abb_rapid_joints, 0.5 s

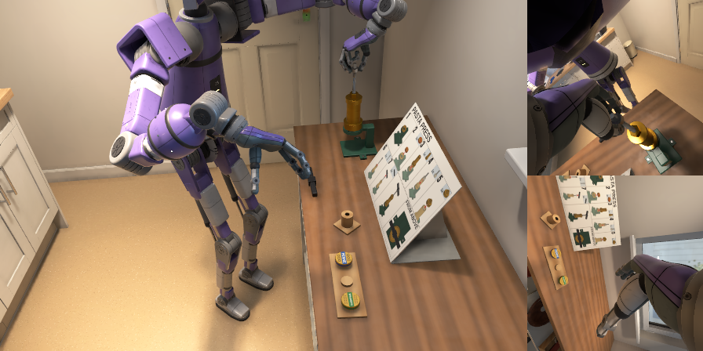R joints 43 54 -7 106 -122 71 129, 537 -369 371, 57 -40 -72, 57 82 0, 96, tips 15 -12 123, 21 106 124, 4 106 125, -13 107 122. L joints 107 53 -98 77 125 -111 -123, 401 298 331, 0 -1 -100, 89 46 0, 20, tips 15 -28 124, 24 -64 125, 5 -63 125, -10 -43 56. Torso joints 530. Base. Camera 1013 -1019 1014, -49 62 -61, 82 56 -9
T_ROB_R: MoveAbsJ [43.2,54.4,-7.2,105.6,-121.9,70.7,129.0], vmax, fine, tool0;
T_ROB_R: g_MoveTo 96.0;
T_ROB_R: Set_thumb [15.0,-12.1,123.1];
T_ROB_R: Set_index [21.1,105.6,124.2];
T_ROB_R: Set_middle [3.9,106.3,125.3];
T_ROB_R: Set_ring [-12.5,106.7,121.6];
T_ROB_L: MoveAbsJ [107.2,52.7,-97.9,76.7,125.5,-111.2,-123.5], vmax, fine, tool0;
T_ROB_L: g_MoveTo 19.9;
T_ROB_L: Set_thumb [14.9,-28.5,124.1];
T_ROB_L: Set_index [24.1,-63.6,124.9];
T_ROB_L: Set_middle [5.4,-63.1,125.2];
T_ROB_L: Set_ring [-10.0,-43.1,56.0];
Set_torso [530.2];
Set_base [0.0,0.0,0.0];

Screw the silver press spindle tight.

T_ROB_R: MoveAbsJ [43.0,54.3,-7.3,105.3,-121.9,70.5,128.8], vmax, fine, tool0;
T_ROB_R: Set_thumb [14.9,-12.0,123.1];
T_ROB_L: MoveAbsJ [107.0,65.0,-96.5,85.5,129.9,-90.3,-89.4], vmax, fine, tool0;
T_ROB_L: g_MoveTo 31.4;
T_ROB_L: Set_thumb [15.6,-23.0,124.3];
T_ROB_L: Set_index [24.1,-69.3,124.9];
T_ROB_L: Set_middle [5.4,-69.4,125.1];
T_ROB_L: Set_ring [-10.0,-42.1,61.0];
Set_torso [531.1];
